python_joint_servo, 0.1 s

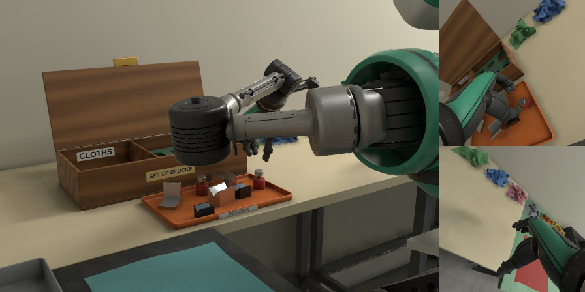R joints 33 120 -24 132 89 -43 39, 435 -347 134, 0 0 -100, 100 0 0, 96, tips 15 -12 123, 21 106 124, 4 106 125, -13 107 122, -28 104 102. L joints 88 61 -74 128 55 -83 67, 490 168 95, -1 0 -100, -100 -3 1, 40, tips 15 -19 124, 24 -74 125, 7 -74 125, -10 -40 66, -22 -39 60. Torso joints 200. Base. Camera -450 814 434, 84 -48 -27, -50 -87 -1
right.servo_j([0.583, 2.088, -0.411, 2.299, 1.553, -0.745, 0.689])
right.gripper.move(0.096)
right.move_thumb(0.015, -0.012, 0.123)
right.move_index(0.021, 0.106, 0.124)
right.move_middle(0.004, 0.106, 0.125)
right.move_ring(-0.013, 0.107, 0.122)
right.move_little(-0.028, 0.104, 0.102)
left.servo_j([1.535, 1.069, -1.288, 2.230, 0.958, -1.449, 1.165])
left.gripper.move(0.040)
left.move_thumb(0.015, -0.019, 0.124)
left.move_index(0.024, -0.074, 0.125)
left.move_middle(0.007, -0.074, 0.125)
left.move_ring(-0.010, -0.040, 0.066)
left.move_little(-0.022, -0.039, 0.060)
torso.move(0.200)
base.move(0.000, 0.000, 0.000)

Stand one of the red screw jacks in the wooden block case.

left.servo_j([1.517, 1.075, -1.297, 2.228, 0.936, -1.430, 1.167])
left.move_ring(-0.010, -0.040, 0.067)
left.move_little(-0.021, -0.039, 0.059)
